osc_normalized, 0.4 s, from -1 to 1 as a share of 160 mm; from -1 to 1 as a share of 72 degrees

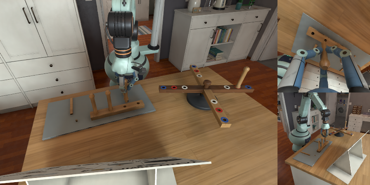R 397 -138 130, 0 0 -100, 2 -100 0, 9, tips 0 -11 145, 12 7 145, -11 6 145. Base. Camera 896 -249 515, -74 25 -63, 32 95 0

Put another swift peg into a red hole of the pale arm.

[-0.094, 0.483, 0.307, 0.000, 0.000, 0.000, 0.78, 0.000, 0.000, 0.000, 0.000, 0.000, 0.000, 0.000, 0.000, 0.000, 0.000, 0.000, 0.000]
